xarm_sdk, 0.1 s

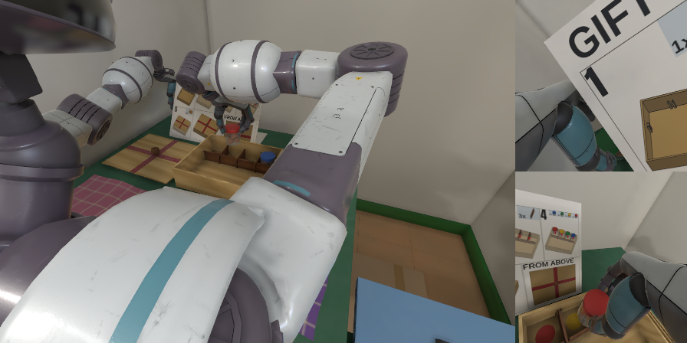R 771 44 968, 14 11 -98, 63 -77 1, 45, tips 23 24 153, 30 92 155, 6 86 154. L 1069 462 897, 1 1 -100, -100 0 -1, 75, tips 21 -10 153, 30 -106 155, 6 -106 154. Base. Camera 28 -269 1376, 77 23 -60, 29 -96 1
right.set_servo_cartesian([771.4, 43.7, 968.1, 179.4, -10.3, 39.4])
right.set_gripper_position(319)
right.move_thumb(22.8, 23.7, 153.3)
right.move_index(30.0, 92.1, 154.7)
right.move_middle(5.8, 85.5, 154.3)
left.set_servo_cartesian([1069.2, 461.9, 897.4, -179.5, 0.8, -90.2])
left.set_gripper_position(535)
left.move_thumb(20.8, -10.5, 153.0)
left.move_index(29.8, -105.8, 154.8)
left.move_middle(5.9, -105.9, 154.4)
base.move(0.0, 0.0, 0.0)

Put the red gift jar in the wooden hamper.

right.set_servo_cartesian([784.4, 88.5, 968.4, 179.2, -10.8, 36.6])
right.set_gripper_position(213)
right.move_thumb(23.9, 41.3, 150.2)
right.move_index(29.1, 80.4, 152.8)
right.move_middle(5.6, 80.7, 152.4)
left.set_servo_cartesian([1068.5, 461.7, 898.4, -179.5, 0.8, -90.2])
left.set_gripper_position(537)
left.move_thumb(20.9, -11.0, 153.0)
left.move_index(29.8, -105.2, 154.8)
left.move_middle(5.7, -105.5, 154.4)
